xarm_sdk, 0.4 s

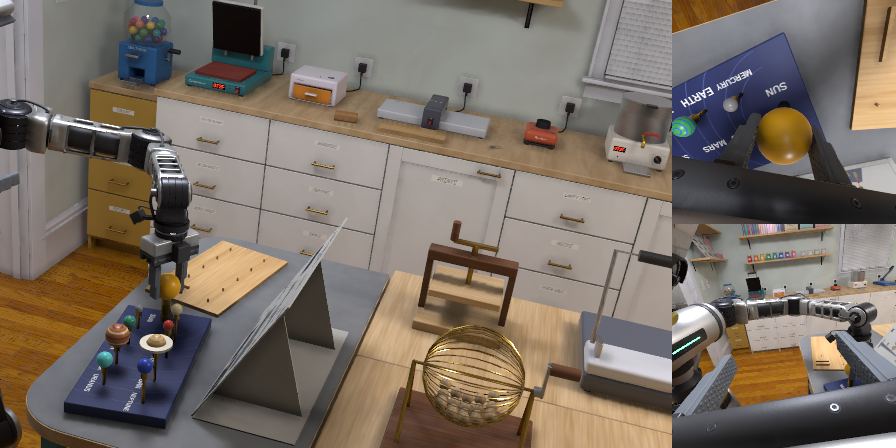R 372 -97 1257, -26 96 -7, 95 27 13, 110. L 513 224 981, 0 0 -100, 17 99 0, 51. Camera 1536 -969 1826, -45 81 -39, 84 53 13
right.set_servo_cartesian([372.2, -96.7, 1257.4, 118.4, -81.5, 167.0])
right.set_gripper_position(850)
left.set_servo_cartesian([512.9, 224.2, 980.7, -179.9, -0.2, 170.1])
left.set_gripper_position(394)

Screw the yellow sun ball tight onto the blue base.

right.set_servo_cartesian([372.3, -96.9, 1257.4, 118.4, -81.5, 167.1])
left.set_servo_cartesian([512.9, 223.8, 980.7, -179.9, -0.2, 168.6])
left.set_gripper_position(587)
